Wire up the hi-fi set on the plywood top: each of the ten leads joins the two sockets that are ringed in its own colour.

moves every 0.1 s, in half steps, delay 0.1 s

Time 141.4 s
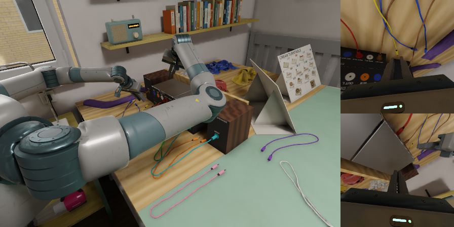C531 R495590498476575561408462510003e524571381 L447629507525582552410500544021e345569462

R576498384492492513500
R576498384492492513500
R577500386490490514500
R570506393491490511500
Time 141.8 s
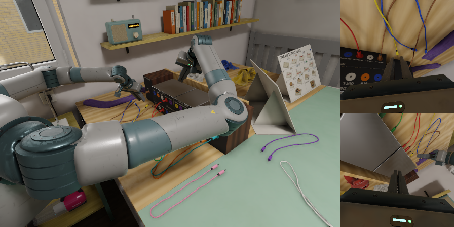C531 R507590481469576557410457508003e535573365 L447629507525582551410500543021e345569462

R548526427491492508500
R517550464494494506500
R494564499
R484564513e491528508
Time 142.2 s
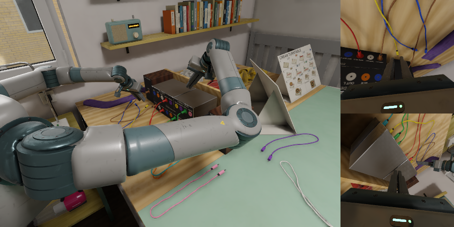C531 R516595467461576552412452506003e540575354 L447629507525582551410500543021e345569462

R484552513e493520507
R492540506
R496528501
R499524498
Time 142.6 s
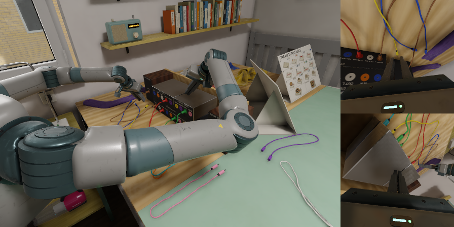C531 R515603469461577551413452505003e539579354 L447629507525582551410500543021e345569462

R497522499
R497528499
R496534498
R494540499
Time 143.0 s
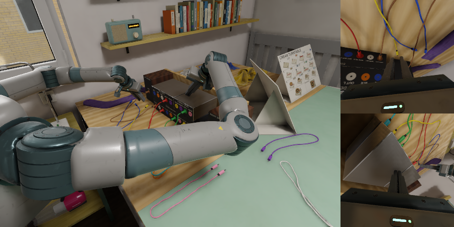C531 R515605469461576553413452505001e539581353 L446629507525582552410500543021e345569462

R494542499
hold
hold
L505518511
